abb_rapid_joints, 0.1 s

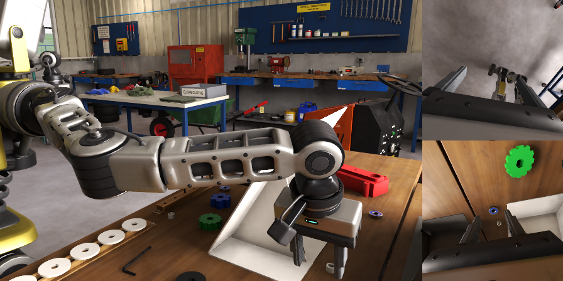R joints 109 113 -94 55 -88 89 -63, 157 -749 90, 29 4 -96, -10 99 1, 52. L joints 123 80 -104 123 -75 102 -125, 330 329 186, 0 0 -100, 18 -98 0, 110. Torso joints 379. Base. Camera -316 -921 412, 76 61 -25, 62 -78 -2
T_ROB_R: MoveAbsJ [108.9,112.5,-94.2,55.4,-88.1,89.4,-62.5], vmax, fine, tool0;
T_ROB_R: g_MoveTo 51.7;
T_ROB_L: MoveAbsJ [122.9,79.5,-104.1,122.7,-75.0,101.8,-125.3], vmax, fine, tool0;
T_ROB_L: g_MoveTo 110.0;
Set_torso [379.4];
Set_base [0.0,0.0,0.0];

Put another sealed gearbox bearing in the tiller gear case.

T_ROB_R: MoveAbsJ [112.1,109.1,-101.8,55.9,-86.3,83.7,-56.8], vmax, fine, tool0;
T_ROB_L: MoveAbsJ [122.9,79.5,-104.2,122.7,-75.0,101.9,-125.3], vmax, fine, tool0;
